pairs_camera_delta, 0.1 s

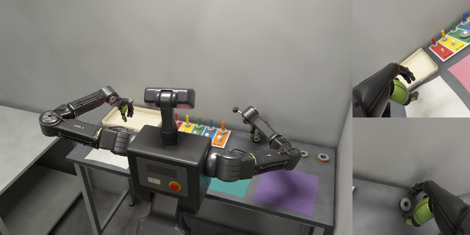R 423 97 1812, 4 82 57, 72 -42 55, 55, tips 15 12 124, 24 82 126, 6 82 125, -10 40 66, -21 39 60. L -253 -2 1793, 5 82 57, -37 55 -75, 29, tips 15 -25 125, 24 -68 125, 6 -69 126, -10 -40 66, -21 -39 60. Base. Camera 1172, -5 -82 -57

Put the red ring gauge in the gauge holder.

R: position x=+0 y=+5 z=+4 grip=+1 thumb thumb_x=+0 thumb_y=+0 thumb_z=+0 index index_x=+0 index_y=+0 index_z=+0 middle middle_x=+0 middle_y=+0 middle_z=+0 ring ring_x=+0 ring_y=+0 ring_z=-1 little little_x=+0 little_y=+0 little_z=+0 | L: position x=+0 y=+0 z=+0 grip=+1 thumb thumb_x=+0 thumb_y=+0 thumb_z=+0 index index_x=+0 index_y=+0 index_z=+0 ring ring_x=+0 ring_y=+0 ring_z=+0 little little_x=+0 little_y=+0 little_z=+0 | base forward=+0 left=+0 turn_left=+0.0
